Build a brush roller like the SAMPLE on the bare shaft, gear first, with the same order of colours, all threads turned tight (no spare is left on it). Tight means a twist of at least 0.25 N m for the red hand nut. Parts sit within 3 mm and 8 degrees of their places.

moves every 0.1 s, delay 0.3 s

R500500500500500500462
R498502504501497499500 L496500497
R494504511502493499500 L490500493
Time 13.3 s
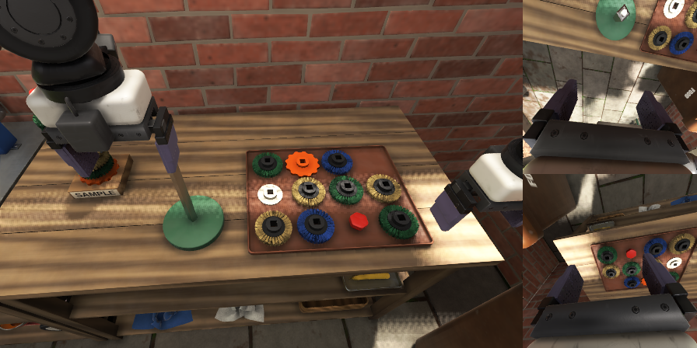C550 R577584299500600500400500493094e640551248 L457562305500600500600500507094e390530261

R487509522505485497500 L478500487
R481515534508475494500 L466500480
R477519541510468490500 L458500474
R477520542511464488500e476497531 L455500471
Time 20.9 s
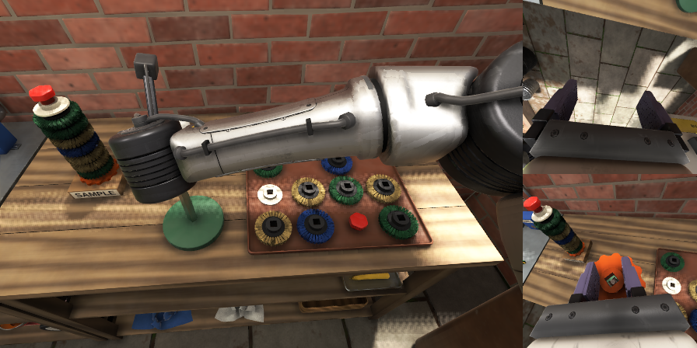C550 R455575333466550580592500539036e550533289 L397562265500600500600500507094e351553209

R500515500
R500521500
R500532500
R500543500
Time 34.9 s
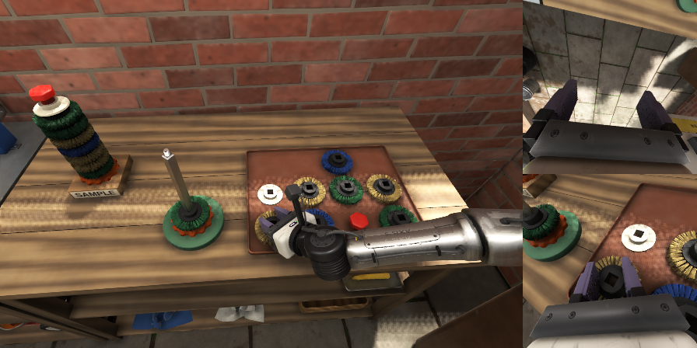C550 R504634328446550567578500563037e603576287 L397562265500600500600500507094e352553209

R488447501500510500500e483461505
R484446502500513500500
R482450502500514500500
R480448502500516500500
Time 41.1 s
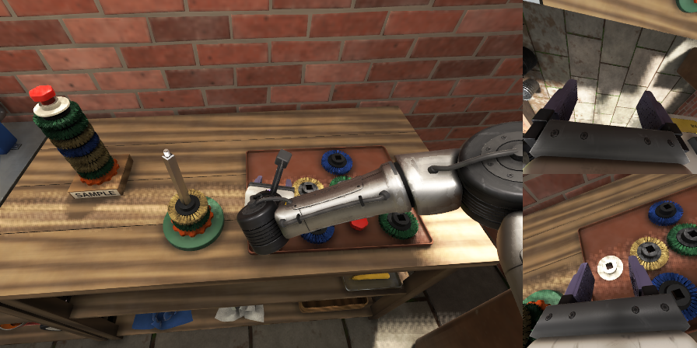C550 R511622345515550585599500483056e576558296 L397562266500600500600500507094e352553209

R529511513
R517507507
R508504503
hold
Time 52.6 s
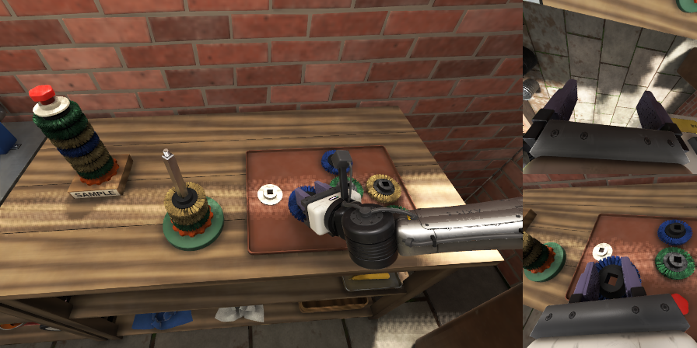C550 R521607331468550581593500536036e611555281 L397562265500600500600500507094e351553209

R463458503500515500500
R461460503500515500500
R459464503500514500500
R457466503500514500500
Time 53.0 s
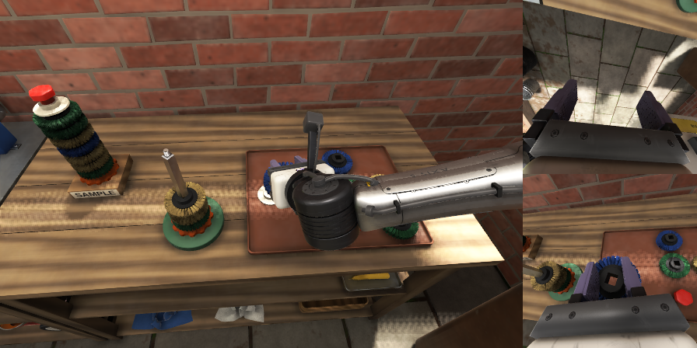C550 R506588332485550585599500517036e591541287 L397562266500600500600500507094e352553209

R454469502500514500500
R452473502500513500500
R449479502501512500500
R448485502501510500500
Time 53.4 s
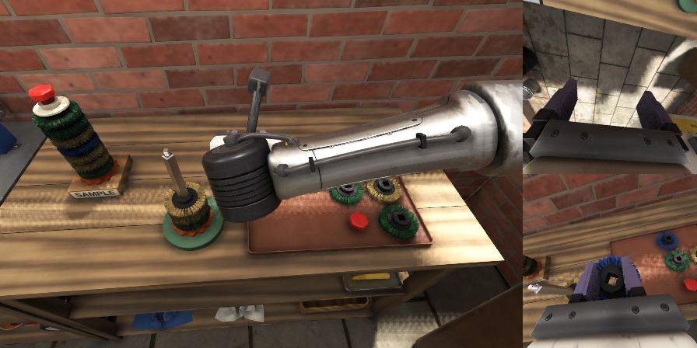C550 R488574333503551586600500496036e566532289 L397561266500600500600500507094e352553209

R449495501501507500500
R454503501500504500500
R467507500e463507493
R480508500
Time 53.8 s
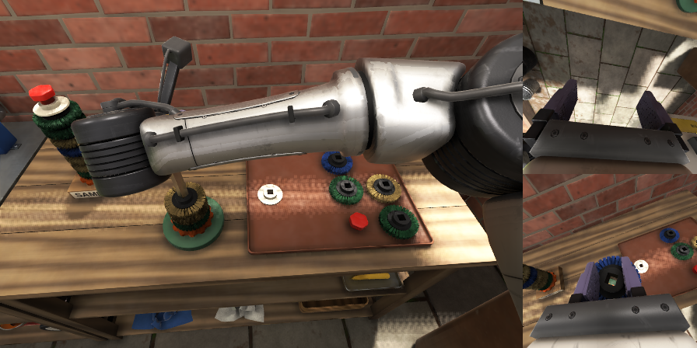C550 R467568334516550585598500481036e540532287 L396561265500600500600500507094e352553209

R492505501
hold
hold
hold
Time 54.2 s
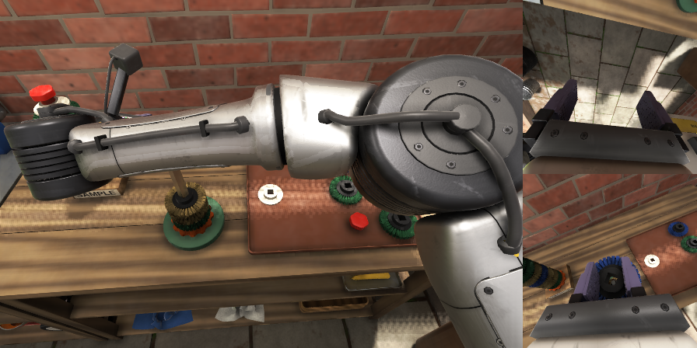C550 R457571334517550585598500480036e529535285 L397562265500600500600500507094e352553209

R500504500
R501508500
R501510500
R500509500
R500509500
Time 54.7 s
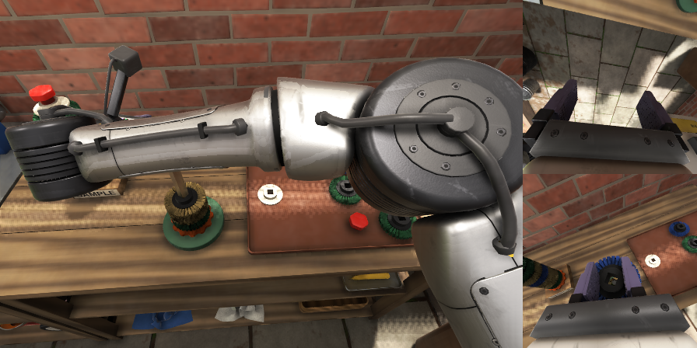C550 R457572334517550585598500480036e529536285 L397562265500600500600500507094e352553209

R500511500
R500514500
R500519500
R500529500
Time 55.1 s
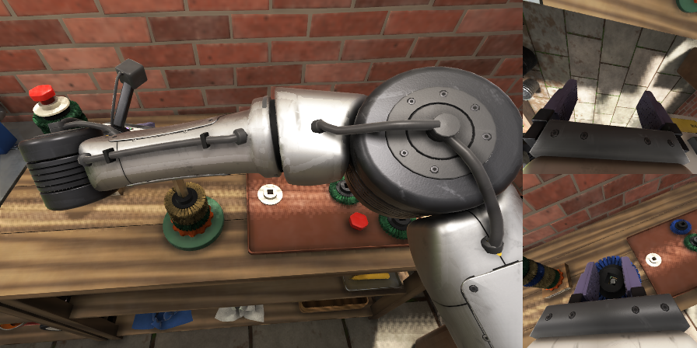C550 R457576334517550585598500480036e529538286 L397562265500600500600500507094e352553209

R500537500
R500542500
R500542500
R500537500
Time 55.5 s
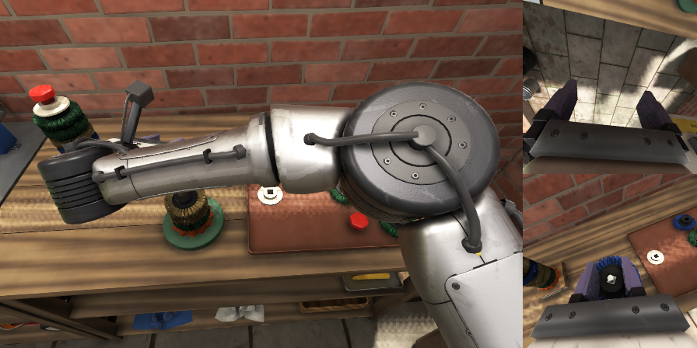C550 R457586334517550585598500480036e528544288 L397562265500600500600500507094e352553209

R500527500e495512501
R500518500e496507500
R500510500500500500513
hold
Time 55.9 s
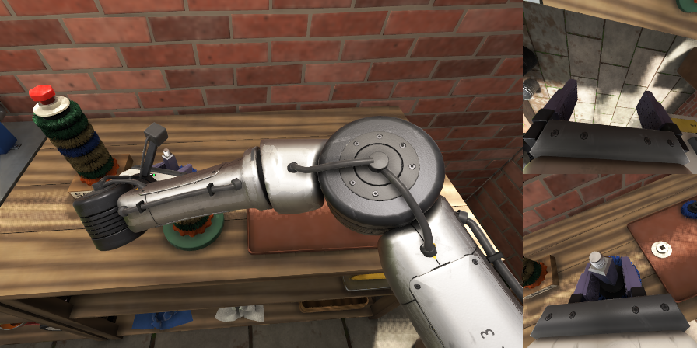C550 R457602334517550585598500480036e526552290 L397562265500600500600500507094e352553209

R500501500
hold
hold
hold
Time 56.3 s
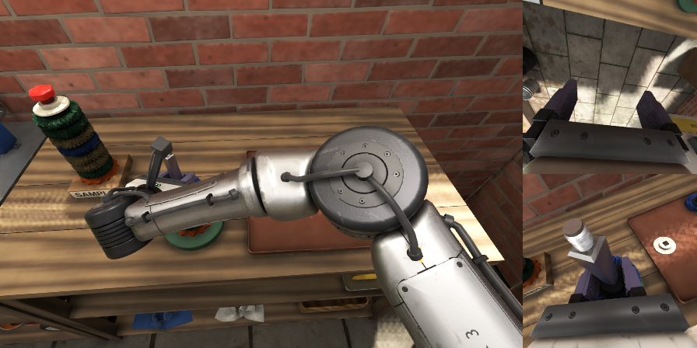C550 R457605334517550585598500480039e525553290 L397561266500600500600500507094e352553209

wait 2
R498498493500500500507
R497496484
R499493473
R507492468
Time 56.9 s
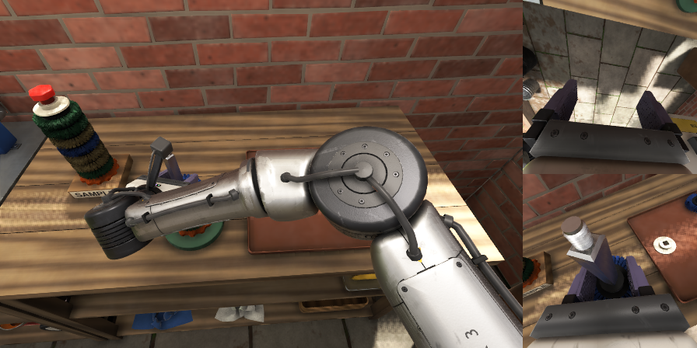C550 R457606333517550585598500480049e525553289 L397561266500600500600500507094e352553209

R523493473
R538496484
R549499497500501500500
R553503506
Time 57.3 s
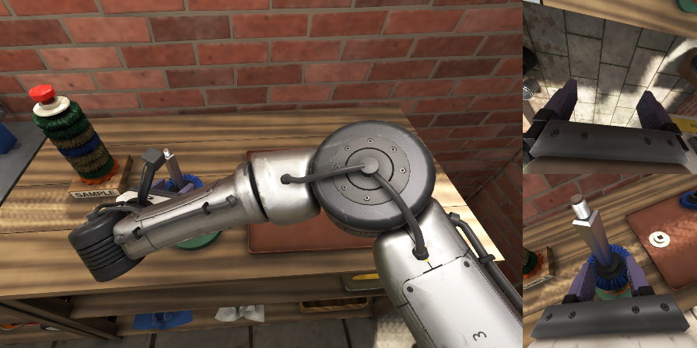C550 R458603322517550585598500481051e528549290 L397561265500600500600500507094e352553209

R554505512500502500500e547492507
R553506516
R553506518
R552507518500501499500
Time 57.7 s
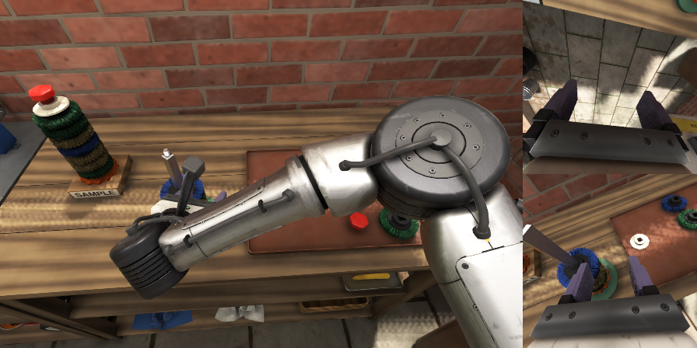C550 R478603321517550585598500480056e546546293 L397561266500600500600500507094e351553209

R551507519500502499500
R550508520
R551509521500502500500
R551509521e542502492
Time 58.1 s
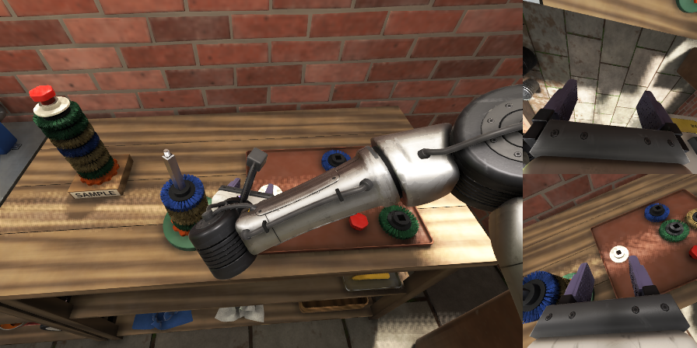C550 R500606329519550585598500478056e566546294 L397562266500600500600500507094e352553209

R550509521e541502490
R549509521500501500500e539504489
R549510521500502500500e540508488
R549510521e543518487
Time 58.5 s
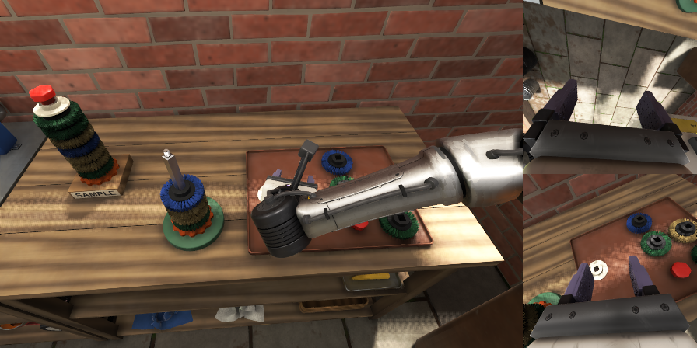C550 R521609338521550584597500476056e585546291 L397562265500600500600500507094e352553209

R550511520500501500500e543520485
R550512520500501500500e539522484
R550513520500501500500e538524482
R549514519500501500500e533520482
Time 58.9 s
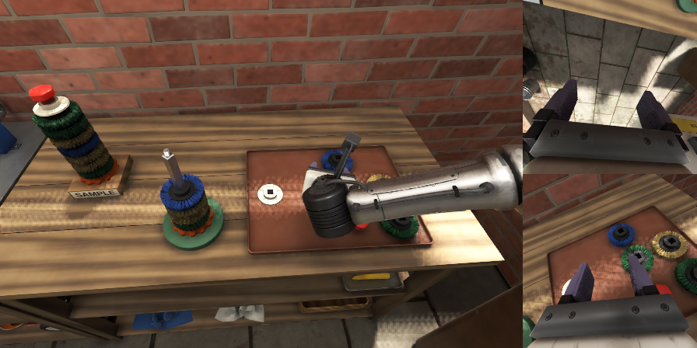C550 R542613347522550584597500474056e602552286 L397561266500600500600500507094e352553209

R549515517500501500500
R548517515e526518482
R546519511e526520481
R540518506
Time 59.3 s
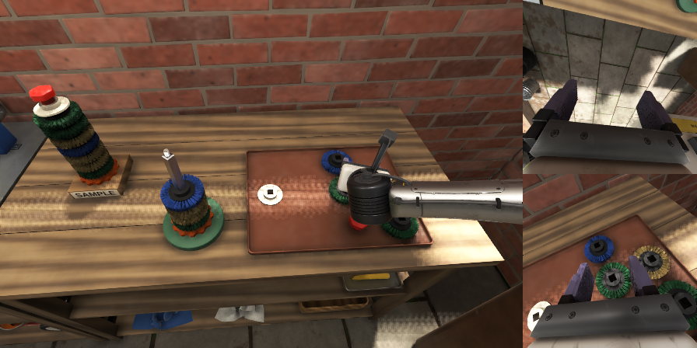C550 R563619355524550583596500473056e616560278 L397562265500600500600500507094e352553209

R528514502
R517511499
R507505499
R502502499
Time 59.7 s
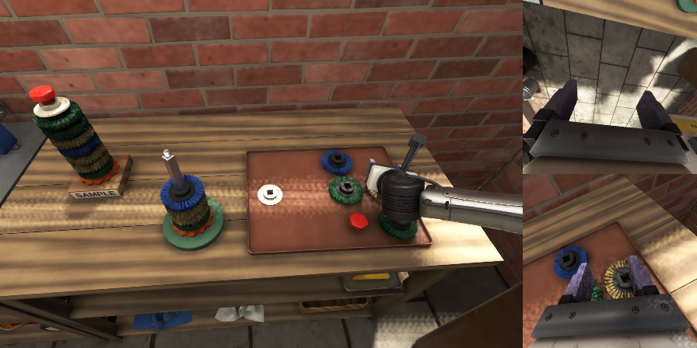C550 R581627359524550583596500473056e624567272 L397562265500600500600500507094e351553209

hold
hold
R499507501
R499513502
R499516501
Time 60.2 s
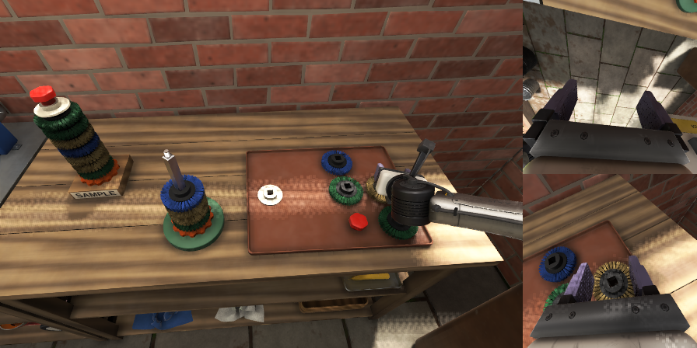C550 R584629359524550583596500473056e626568271 L397562266500600500600500507094e351554209

R499514501500501500460
R500510500500501500460
R500505500500500500460
R501502500500500500460
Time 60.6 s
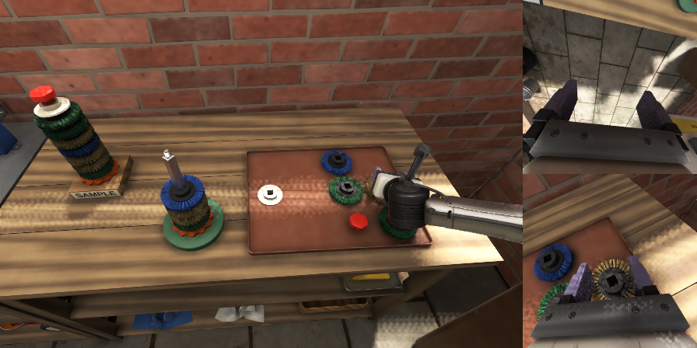C550 R583634359524550583596500472056e624571272 L397562266500600500600500507094e351554209

R501501500500500500460
R500500500500500500462
hold
hold
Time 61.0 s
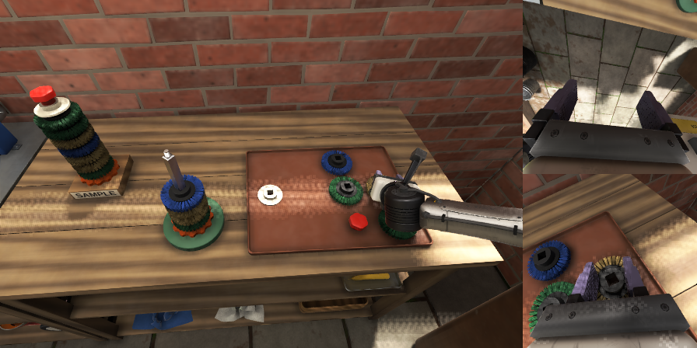C550 R583636359524550583596500472037e624572273 L397562265500600500600500507094e351554209

hold
R500492500
R498482500
R494467499
R489455498e501476497
R481450497500498500500e499473498
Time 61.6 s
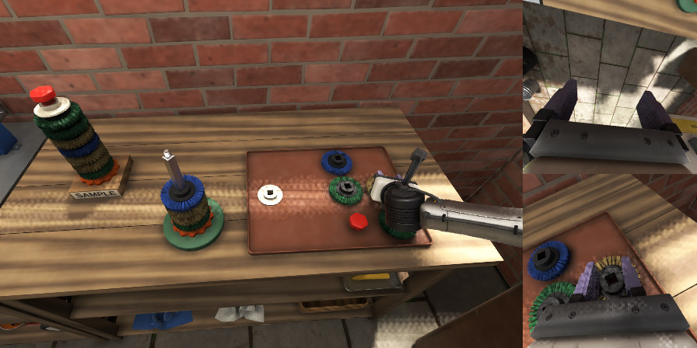C550 R583634359524550583596500472036e624570272 L396562265500600500600500507094e351554209

R474451496500495500500e497474499
R468454494500493500500
R463458494500491500500
R459461493500490500500
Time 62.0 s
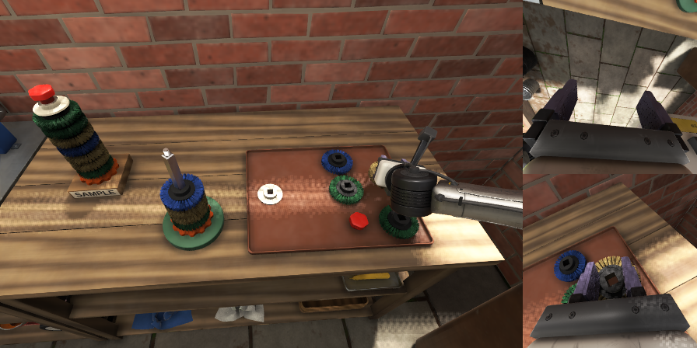C550 R577615358523550584597500474036e625559271 L397561265500600500600500507094e352553209

R456463492500489500500
R454466492500489500500
R452469492500488500500e482478508
R450473491500487500500
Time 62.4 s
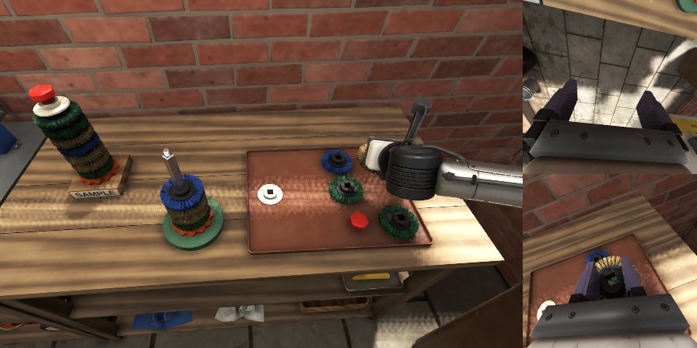C550 R562598355512550586599500487036e621551272 L397562266500600500600500507094e352553209

R449474490500487500500
R448476490500487501500
R447478490500486501500
R446480490500486500500
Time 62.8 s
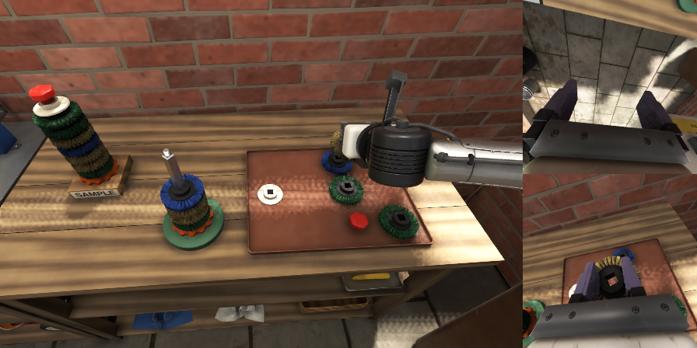C550 R541586351496550586600499505036e613543276 L397562266500600500600500507094e352553209

R446481490501486500500e471484510
R445483489501487500500
R445485489500487500500
R445487489500487500500
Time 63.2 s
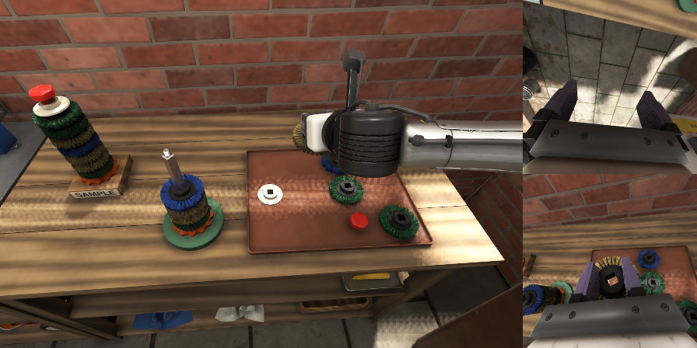C550 R519576347480550584597500524036e602537280 L397562265500600500600500507094e352553209

R445488489500488500500
R444490488500489500500
R444493488500490500500
R444496488500491501500
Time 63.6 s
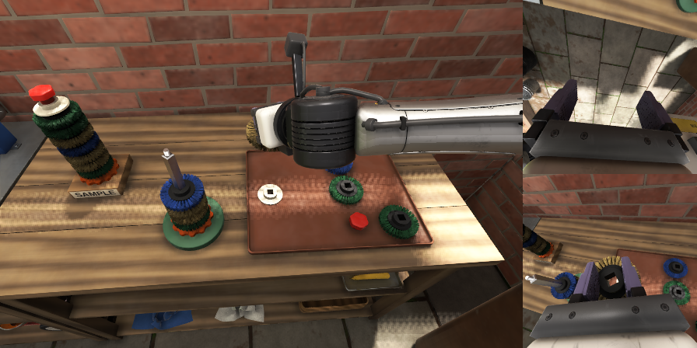C550 R496570342464550579591499541036e588533285 L397561266500600500600500507094e352553209

R445499488500492501500e458498507
R449502489500495500500e457498505
R455505491e459501504
R467506493500499500500e469504503
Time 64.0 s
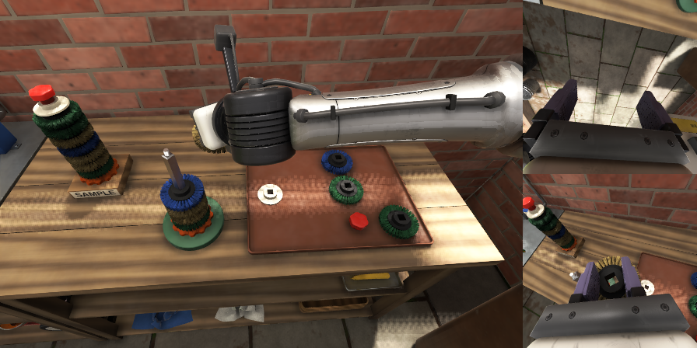C550 R472568337454550573584500554036e571531288 L397561265500600500600500507094e352553209

R480505496e481503501
R492503498
hold
hold
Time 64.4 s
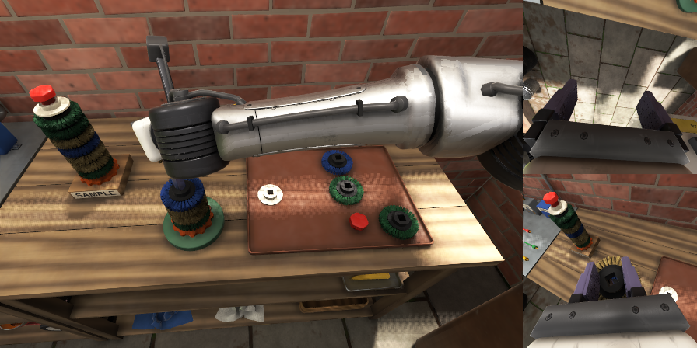C550 R456570333451550571582500557036e557532289 L396562265500600500600500507094e352553209

hold
R501504500
R501507500
R500510500
R500510500
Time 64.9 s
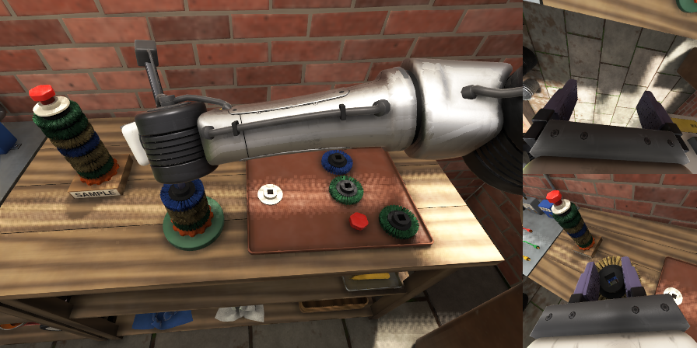C550 R454570333451550571582500557036e557532289 L397561265500600500600500507094e352553209

R500510500
R500510500
R500514500
R500521500
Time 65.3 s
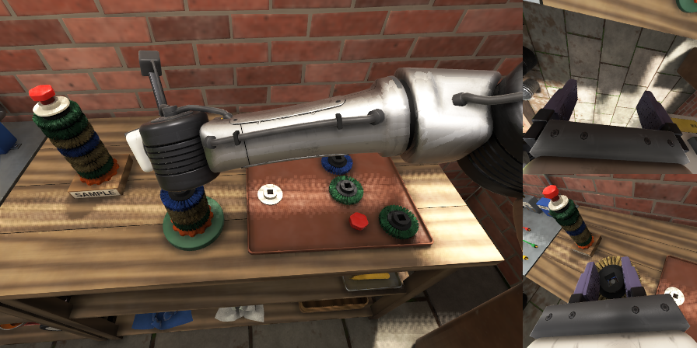C550 R454575333451550571582500557036e556535290 L397561265500600500600500507094e352553209

R500532500
R500540500
R500539500
R500531500
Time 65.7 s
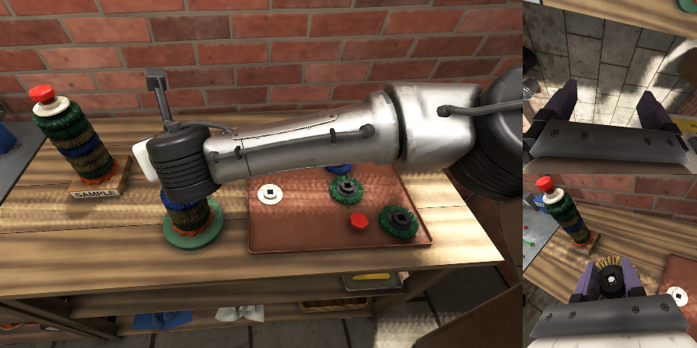C550 R454582333451550571582500557036e556540292 L397562265500600500600500507094e352553209

R500520500
R500511500500500500513
R500504500
hold
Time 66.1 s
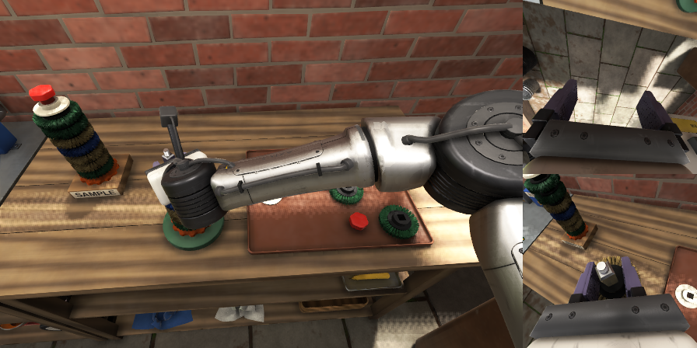C550 R455597333451550571582500557036e555549295 L397561266500600500600500507094e352553209

hold
R500500500
hold
hold
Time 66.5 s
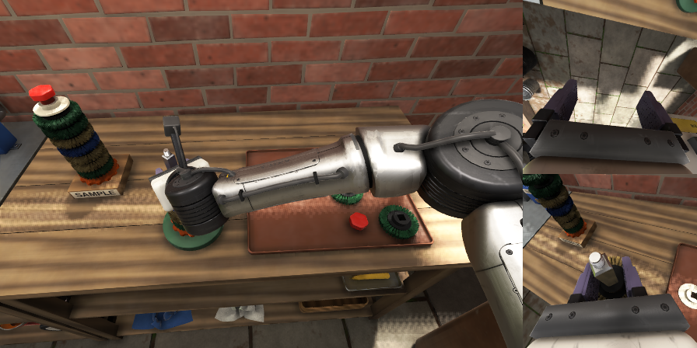C550 R455598333451550571582500557047e555550295 L397561266500600500600500507094e352553209

hold
R504498494500500500506
R509496487
R521495478
R533495474
R545498480500504500500
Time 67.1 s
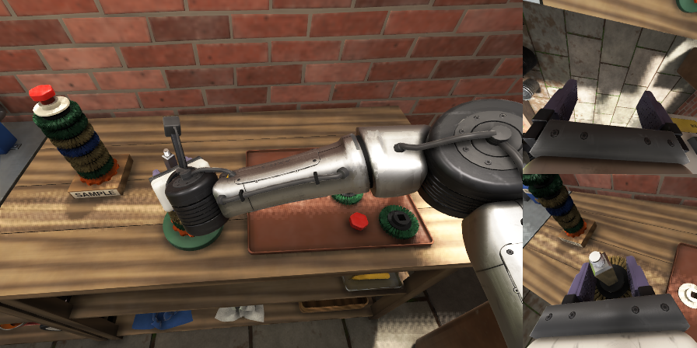C550 R455598332451550571582500557049e557549295 L396561266500600500600500507094e352553209

R552503490500507500500
R554508500500510500500
R554511508500511500500
R553514515500512500500e535506493
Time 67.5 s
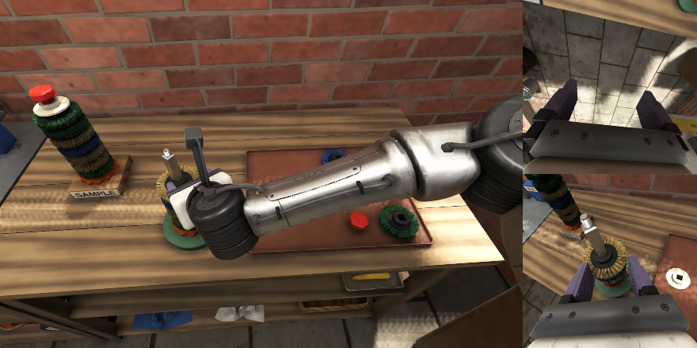C550 R470597323453550573584500554055e571547294 L397562265500600500600500507094e352553209

R552515519500513500500
R550516521500514500500
R549517522499514500500
R548518523499514500500
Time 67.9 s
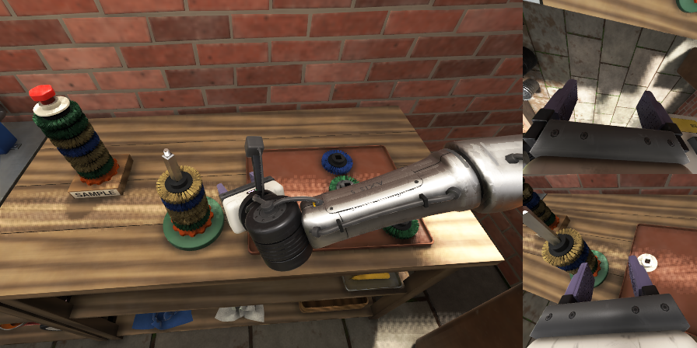C550 R493601327465549580592500540055e587550291 L397562265500600500600500507094e352553209

R548518525500515500500
R547519525500514499500
R546519525500513499500
R546520525500513500500e517510493
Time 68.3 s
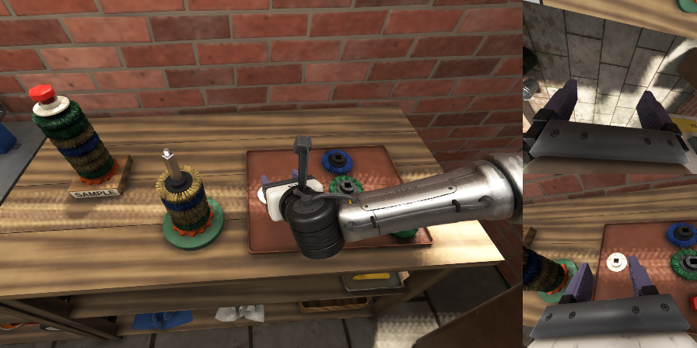C550 R513608336482550585598501521055e598555288 L397561265500600500600500507094e352553209

R546520525500513500500
R546520524500511500500
R545522522500509500500
R542521518500506500500
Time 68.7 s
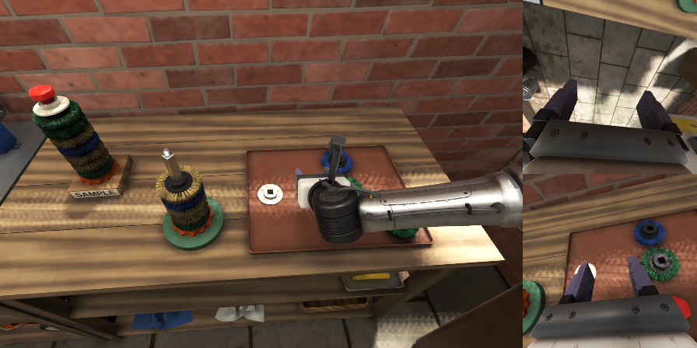C550 R532616347499550587600500501055e605560285 L397561265500600500600500507094e352553209

R537519515500504500500
R527514509
R517509504
R508504501
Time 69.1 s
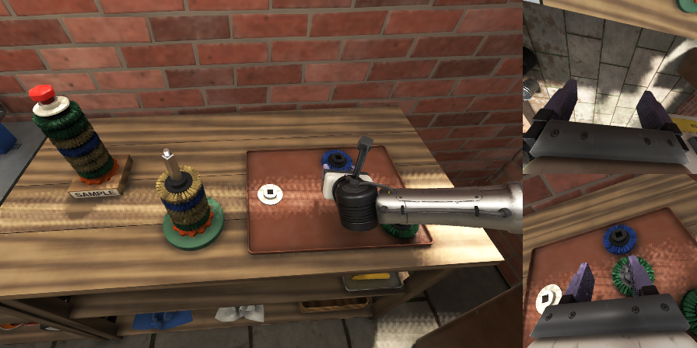C550 R551625356509550586599500490055e612566282 L397561265500600500600500507094e352553209

hold
hold
hold
hold
